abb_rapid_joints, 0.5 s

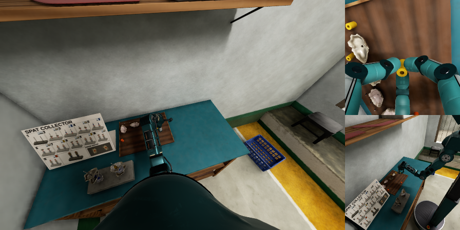R joints -12 21 94 -29 -75 -136, 581 54 127, 18 2 -98, -83 54 -14, 7, tips 0 -12 151, 10 6 152, -11 6 152. Torso joints 776. Base. Camera 107 -7 826, 64 -6 -77, -10 -100 0
MoveAbsJ [-12.4,21.4,93.6,-28.9,-75.2,-135.6], vmax, fine, tool0;
g_MoveTo 7.3;
Set_thumb [0.0,-11.8,151.3];
Set_index [9.6,5.5,151.9];
Set_middle [-11.2,6.5,152.4];
Set_torso [775.7];
Set_base [0.0,0.0,0.0];

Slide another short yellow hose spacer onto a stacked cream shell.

MoveAbsJ [-25.0,18.7,109.7,-27.3,-89.8,-141.7], vmax, fine, tool0;
g_MoveTo 0.0;
Set_thumb [0.0,1.2,144.4];
Set_index [-9.5,-4.5,138.9];
Set_middle [9.2,-5.5,138.2];
Set_base [-0.1,0.0,0.0];
